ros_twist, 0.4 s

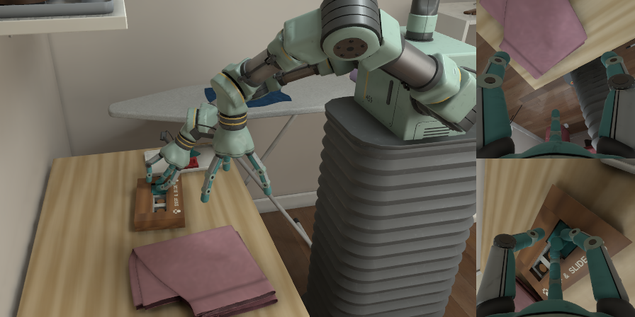R 678 -217 838, 55 -3 -84, -84 3 -55, 27, tips 0 -28 146, 17 8 149, -16 8 148. L 510 117 1019, 0 0 -100, 0 -100 0, 142, tips 0 82 147, 71 -41 147, -71 -41 147. Base. Camera 683 968 1568, -19 -85 -49, -98 21 1

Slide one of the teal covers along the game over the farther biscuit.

right_twist: {linear: {x: 0.006, y: 0.094, z: 0.000}, angular: {x: 0.00, y: 0.00, z: 0.00}}
right_gripper: {position: 0.012}
right_thumb: {thumb_x: 0.000, thumb_y: 0.000, thumb_z: 0.000}
right_index: {index_x: 0.000, index_y: 0.000, index_z: 0.000}
right_middle: {middle_x: 0.000, middle_y: 0.000, middle_z: 0.000}
left_twist: {linear: {x: 0.000, y: 0.000, z: 0.000}, angular: {x: 0.00, y: 0.00, z: 0.00}}
left_gripper: {position: 0.142}
left_thumb: {thumb_x: 0.000, thumb_y: 0.000, thumb_z: 0.000}
left_index: {index_x: 0.000, index_y: 0.000, index_z: 0.000}
left_middle: {middle_x: 0.000, middle_y: 0.000, middle_z: 0.000}
cmd_vel: {linear: {x: 0.000, y: 0.000}, angular: {z: 0.000}}
